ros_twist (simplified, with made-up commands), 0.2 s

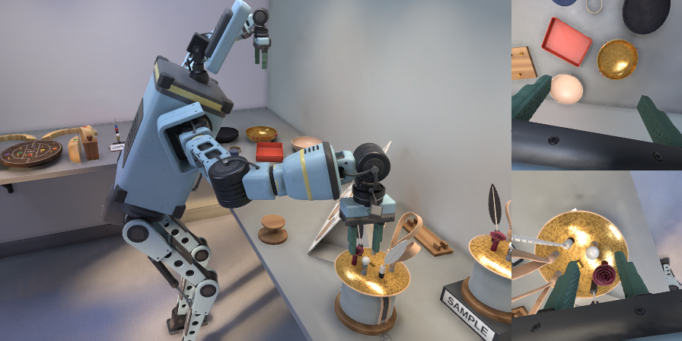R 385 -726 224, 2 -9 -100, -99 12 -3, 46. L 455 437 421, 0 0 -100, 0 100 0, 110. Base. Camera -46 -1366 774, 23 87 -44, 97 -25 1

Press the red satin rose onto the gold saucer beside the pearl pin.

right_twist: {linear: {x: 0.045, y: -0.061, z: 0.220}, angular: {x: -0.59, y: -0.02, z: 0.00}}
right_gripper: {position: 0.080}
left_twist: {linear: {x: 0.000, y: 0.000, z: 0.000}, angular: {x: 0.00, y: 0.00, z: 0.00}}
left_gripper: {position: 0.110}
cmd_vel: {linear: {x: 0.000, y: 0.000}, angular: {z: 0.00}}
